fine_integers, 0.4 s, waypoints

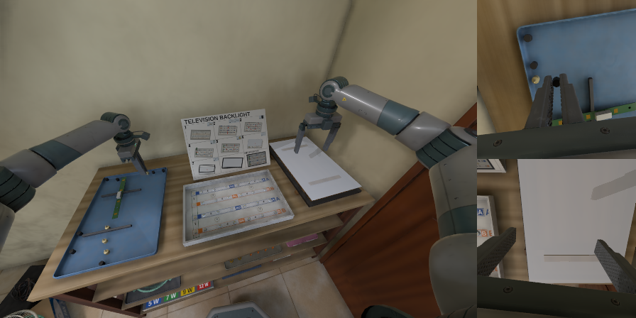R 660 -414 174, 0 0 -100, 0 -100 0, 128. L 733 367 64, 0 0 -100, -99 -12 0, 12. Base. Camera 140 -11 611, 75 -10 -66, -14 -99 0
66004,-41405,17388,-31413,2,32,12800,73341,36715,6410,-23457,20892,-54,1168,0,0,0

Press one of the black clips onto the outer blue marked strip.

66024,-41447,17358,-31400,4,36,12800,67325,21045,7658,-23466,20920,-2,0,-5,6,-5
